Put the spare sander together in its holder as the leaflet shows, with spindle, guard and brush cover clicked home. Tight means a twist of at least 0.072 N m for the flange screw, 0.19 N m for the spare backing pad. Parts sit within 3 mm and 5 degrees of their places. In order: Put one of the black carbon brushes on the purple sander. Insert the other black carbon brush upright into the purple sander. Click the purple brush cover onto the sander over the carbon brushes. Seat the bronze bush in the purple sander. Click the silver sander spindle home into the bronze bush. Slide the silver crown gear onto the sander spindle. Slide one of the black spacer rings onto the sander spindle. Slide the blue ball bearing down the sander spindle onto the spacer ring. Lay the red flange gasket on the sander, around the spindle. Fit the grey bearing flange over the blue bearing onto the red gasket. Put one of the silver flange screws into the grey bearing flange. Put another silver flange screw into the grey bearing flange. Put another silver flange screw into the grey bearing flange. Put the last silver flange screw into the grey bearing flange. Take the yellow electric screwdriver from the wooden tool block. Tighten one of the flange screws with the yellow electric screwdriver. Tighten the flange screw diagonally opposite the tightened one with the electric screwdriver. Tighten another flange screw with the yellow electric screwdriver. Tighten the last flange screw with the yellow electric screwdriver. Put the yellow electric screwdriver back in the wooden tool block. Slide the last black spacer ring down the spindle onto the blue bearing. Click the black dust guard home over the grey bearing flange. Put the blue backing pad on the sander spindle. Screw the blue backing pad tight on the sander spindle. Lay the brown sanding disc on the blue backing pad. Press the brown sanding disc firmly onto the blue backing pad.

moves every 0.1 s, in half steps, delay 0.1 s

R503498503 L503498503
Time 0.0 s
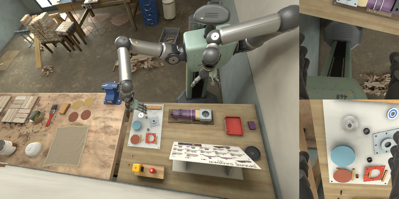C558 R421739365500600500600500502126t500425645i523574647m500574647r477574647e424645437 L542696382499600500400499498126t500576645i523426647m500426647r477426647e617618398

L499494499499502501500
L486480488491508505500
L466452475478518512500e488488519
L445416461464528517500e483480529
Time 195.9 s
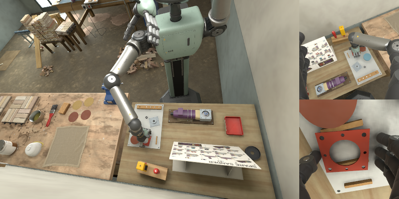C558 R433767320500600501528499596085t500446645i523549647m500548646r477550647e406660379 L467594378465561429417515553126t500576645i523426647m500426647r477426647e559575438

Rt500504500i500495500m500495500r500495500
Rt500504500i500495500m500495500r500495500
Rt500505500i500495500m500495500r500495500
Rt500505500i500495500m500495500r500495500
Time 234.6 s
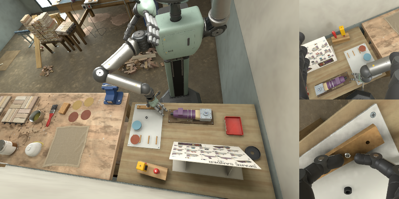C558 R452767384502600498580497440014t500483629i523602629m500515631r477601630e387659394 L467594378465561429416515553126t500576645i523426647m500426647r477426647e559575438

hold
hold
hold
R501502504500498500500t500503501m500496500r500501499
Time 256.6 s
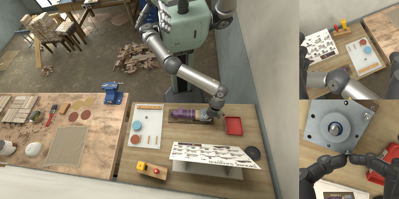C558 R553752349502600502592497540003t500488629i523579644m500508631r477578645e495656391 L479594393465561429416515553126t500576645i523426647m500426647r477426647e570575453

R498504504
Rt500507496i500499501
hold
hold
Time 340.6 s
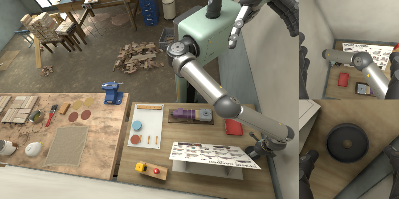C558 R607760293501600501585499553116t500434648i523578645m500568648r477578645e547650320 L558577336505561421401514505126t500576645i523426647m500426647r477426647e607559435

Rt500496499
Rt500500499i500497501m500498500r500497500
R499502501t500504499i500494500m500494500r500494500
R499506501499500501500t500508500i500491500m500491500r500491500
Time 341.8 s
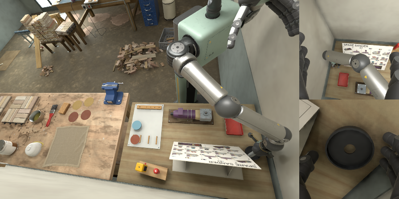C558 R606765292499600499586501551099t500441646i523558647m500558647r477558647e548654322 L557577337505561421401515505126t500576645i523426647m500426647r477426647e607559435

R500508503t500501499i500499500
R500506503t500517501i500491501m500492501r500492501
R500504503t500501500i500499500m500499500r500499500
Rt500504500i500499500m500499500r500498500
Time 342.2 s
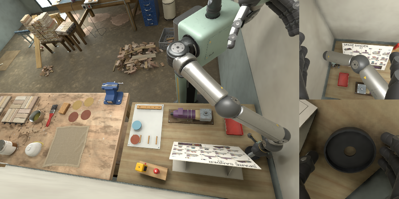C558 R606767292499600499586501551095t500443645i523554647m500555647r477555647e549656323 L557577337505561421401515505126t500576645i523426647m500426647r477426647e607559435

Rt500495499i500504499m500503499r500503499
hold
hold
hold
R501500501501498499500t500503500i500498500m500498500r500498500
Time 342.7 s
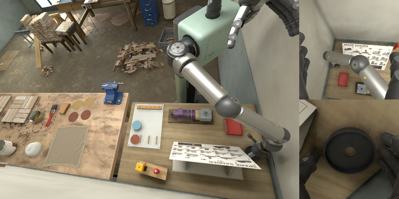C558 R606768292499600499586501551094t500443645i523555646m500555646r477555646e549656323 L557577337505561421401515505126t500576645i523426647m500426647r477426647e607559435

R503502503t500507500i500494500m500494500r500495500
Rt500506500r500494500
R500498503i500494500m500494500r500494500
R499498501i500494500m500494500r500494500
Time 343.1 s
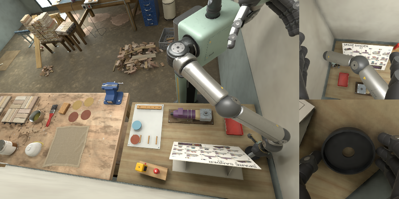C558 R606768292500600500586500552084t500448645i523550646m500550646r477550646e550657323 L557577337505561421401515505126t500576645i523426647m500426647r477426647e607559435

Ri500494500m500494500r500494500
Rt500502500i500494500m500495500r500495500
Rt500501500i500495500m500499500r500495500
Rt500499500i500495500r500495500
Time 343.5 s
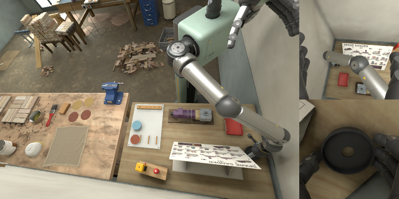C558 R606768292500600500586500552080t500448645i523544646m500546646r477544646e550657323 L557577337505561421401515505126t500576645i523426647m500426647r477426647e607559435

Ri500495500r500495500
Ri500495500r500495500
Ri500500501r500495500
Ri500501500r500495500
Rt500504500i500499500r500500501
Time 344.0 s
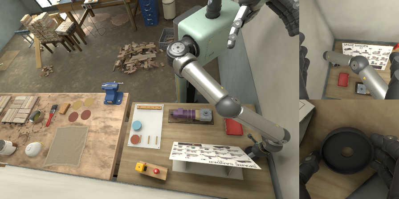C558 R606768292500600500586500552082t500447645i523540647m500546646r477538646e550657323 L557577337505561421401515505126t500576645i523426647m500426647r477426647e607559435

Rt500519499i500492499m500492500r500494499
Rt500534495i500484498m500484499r500486498
Rt500543490i500478496m500478498r500478495
Rt500541491
Rt500541491i500477496m500477497r500476495
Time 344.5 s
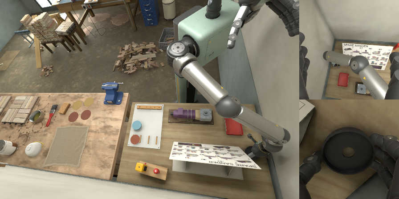C558 R606768292500600500586500552076t500452645i523539646m500545646r477539647e550657323 L557577337505561421401515505126t500576645i523426647m500426647r477426647e607559435

Rt500540491
hold
R500494503
R500474506500498500500
R500448511500494500500
R500432538500486500500
R502426569500478500500
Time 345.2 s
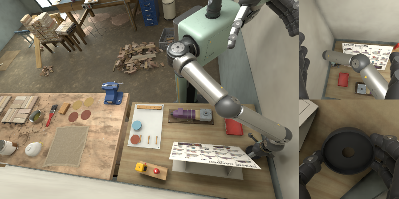C558 R606763292500600500585500553075t500452645i523539647m500545646r477538647e548653321 L557577336505561421401515505126t500576645i523426647m500426647r477426647e607559435

R504438595500470500500e481442488
R506452612500466500500e493452495
R506466612500468500500e504466504
R506476604501474501500
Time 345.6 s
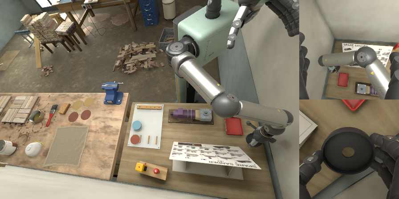C558 R607751308500600500574500567075t500452645i523539647m500545646r477538647e543640318 L557577337505561421401515505126t500576645i523426647m500426647r477426647e607558435

R504490581501482501500
R504498554503490500500
R502500531503494500500
hold
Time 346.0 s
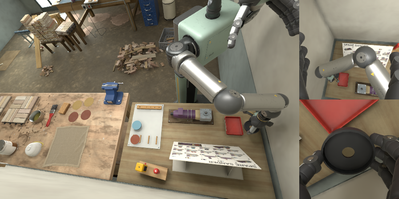C558 R608747327500600500561500579075t500452645i523539647m500545646r477538647e544637319 L557577337505561421401515505126t500576645i523426647m500426647r477426647e607559435

hold
hold
hold
B499500495
B498501484
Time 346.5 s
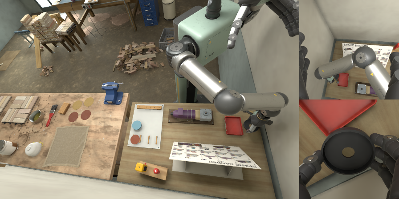C558 R608747330500600501560499580075t500452645i523539647m500545646r477538647e545637319 L557577337505561421401515505126t500576645i523426647m500426647r477426647e607559435

B497501471
B496501459
B495501449
B494502440
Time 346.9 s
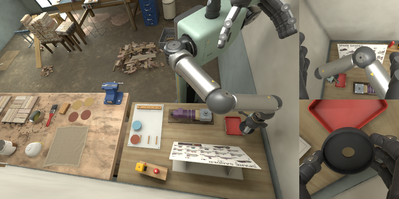C558 R599747326500600501566499575075t500452645i523539647m500545646r477538647e535637320 L549577337499561421402514512126t500576645i523426647m500426647r477426647e605559431

B493503434
B493503427
B493502425
B492502425
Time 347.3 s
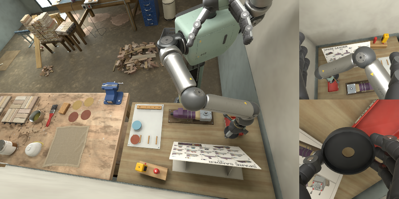C558 R574747320500600501580499560075t500452645i523539647m500545646r477538647e510637327 L527577341483561423406515532126t500576645i523426647m500426647r477426647e601559422

B492503425
B492503426
B493502434
R503498503499500501500 B494502440
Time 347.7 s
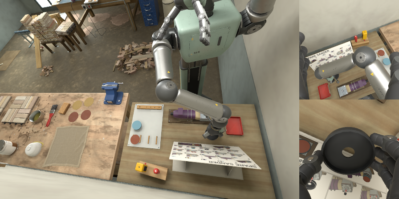C558 R548747319501600501590499543075t500452645i523539647m500545646r477538647e484637341 L506577349468561427414515550126t500576645i523426647m500426647r477426647e595559413

B495502450
B496501460
B497501471
B499501483
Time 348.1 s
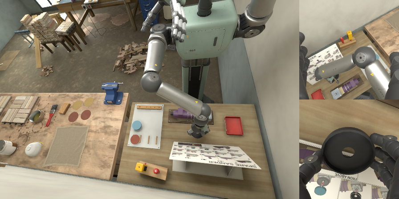C558 R526747323500600500596500527075t500452645i523539647m500545646r477538647e469637354 L490577359456561434424515564126t500576645i523426647m500426647r477426647e589559407

hold
hold
hold
hold
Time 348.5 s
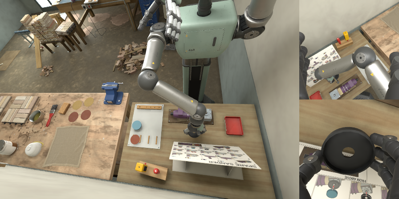C558 R521747324500600500597500523075t500452645i523539647m500545646r477538647e466637356 L487577362453561436427515567126t500576645i523426647m500426647r477426647e587559406

hold
R508480512500496500500
R518462522500492500500
R539456543500484500500
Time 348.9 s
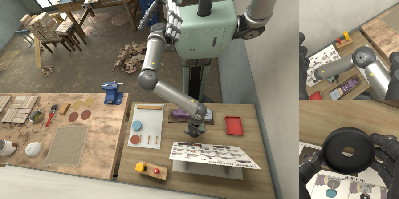C558 R522746325500600500597500524075t500452645i523539647m500545646r477538647e466636356 L487577362453561436427515567126t500576645i523426647m500426647r477426647e588559406

R561458566500476500500
R573468579500472500500
R578478584500470500500e551480496
R568488576501474501500e557486496
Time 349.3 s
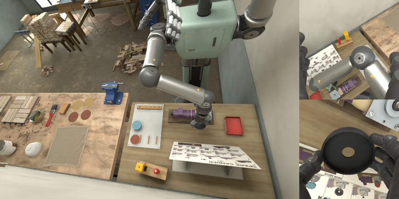C558 R533738337501600500592500540075t500452645i523539647m500545646r477538647e470631356 L487577362453561436427515567126t500576645i523426647m500426647r477426647e588559406

R561492566501478501500e551498496
R546500550500486500500e538506497
R530504535500492500500
R515502519
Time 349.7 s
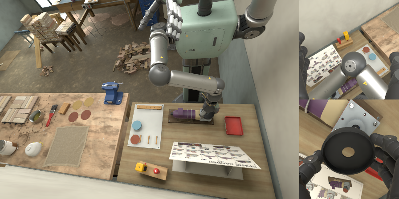C558 R546736352500600500584500554075t500452645i523539647m500545646r477538647e481630356 L487577362453561436427515567126t500576645i523426647m500426647r477426647e588559406

hold
hold
hold
hold
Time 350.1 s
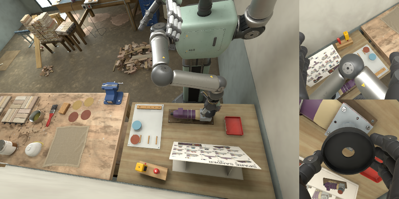C558 R548737354500600500583500555075t500452645i523539647m500545646r477538647e483630355 L487577362453561436427515567126t500576645i523426647m500426647r477426647e588559406

hold
hold
R499500501
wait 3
R492512515
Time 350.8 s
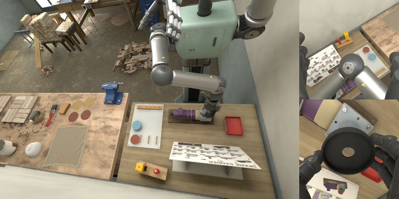C558 R548737354500600500583500555075t500452645i523539647m500545646r477538647e483630355 L487577362453561436427515567126t500576645i523426647m500426647r477426647e588559406

R486526526500500497500
R489530524
R494528511
R498524504
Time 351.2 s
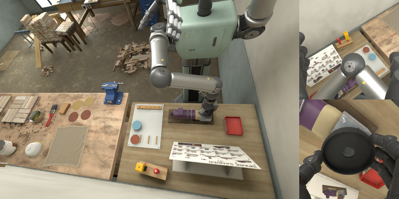C558 R546742357501600500583499555075t500452645i523539647m500545646r477538647e481634355 L487577362453561436427515567126t500576645i523426647m500426647r477426647e588559406

R500518503
hold
R500502503
hold
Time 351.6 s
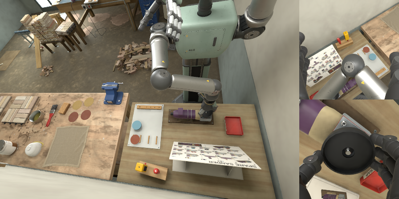C558 R545746357501600500583499555075t500452645i523539647m500545646r477538647e481637355 L487577362453561436427515567126t500576645i523426647m500426647r477426647e588559406

hold
R506500503495500507500
R507502505491500514500
R507502505
R503502503
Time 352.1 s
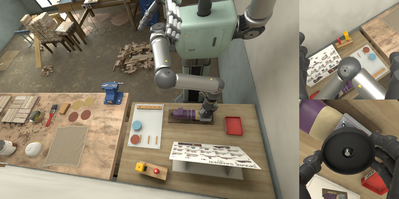C558 R546746358495600496583506555075t500452645i523539647m500545646r477538647e486636355 L487577362453561436427515567126t500576645i523426647m500426647r477426647e588559406

R499502501
R494502500
R494500500500500497500
R497500500503500494500
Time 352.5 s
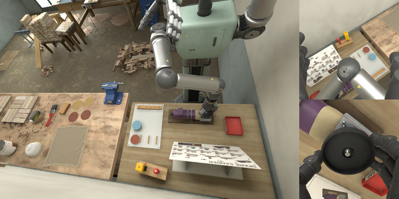C558 R546747358495600496583506555075t500452645i523539647m500545646r477538647e487637355 L487577362453561436427515567126t500576645i523426647m500426647r477426647e588559406

R497500500505500493500
R499500501505500493500
R499502501503500494500
R500502503
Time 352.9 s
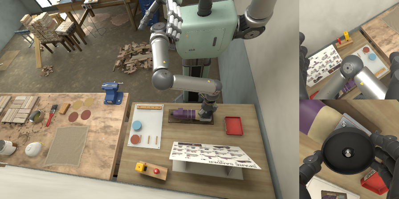C558 R545747357500600499583500555075t500452645i523539647m500545646r477538647e483638355 L487577362453561436427515567126t500576645i523426647m500426647r477426647e588559406

hold
hold
R501504501
R501508501
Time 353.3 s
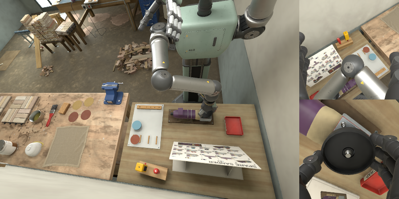C558 R545748357501600500583499555075t500452645i523539647m500545646r477538647e482638355 L487577362453561436427514567126t500576645i523426647m500426647r477426647e588559406

R501508501
R500512503
R500516503
R501520501
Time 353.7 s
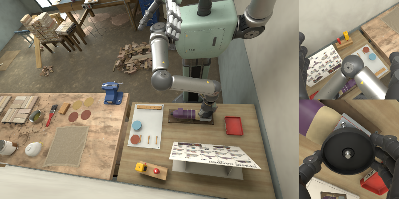C558 R546748357501600500583499555075t500452645i523539646m500545646r477538646e482639355 L487577362453561436427515567126t500576645i523426647m500426647r477426647e588559406

Rt500541490i500478496m500478498r500478496
R500518503
hold
hold
R500510503
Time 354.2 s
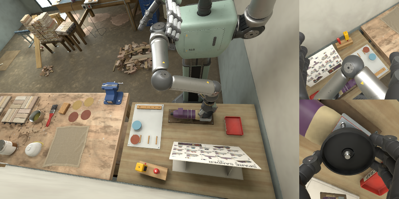C558 R546749357501600500583499555075t500451644i523538646m500544646r477538646e482639355 L487577362453561436427515567126t500576645i523426647m500426647r477426647e588559406

R500504503
R500498503
R500492503e503488500
R500492503
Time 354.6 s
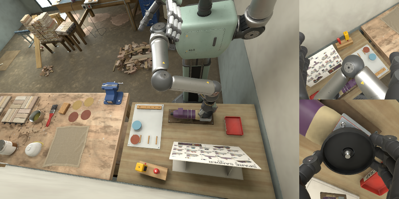C558 R546748357501600500583499555075t500452644i523539646m500545646r477538646e482639355 L487577361453561436427514567126t500576645i523426647m500426647r477426647e588559406

R500492503
hold
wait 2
R500498503500500500500
hold
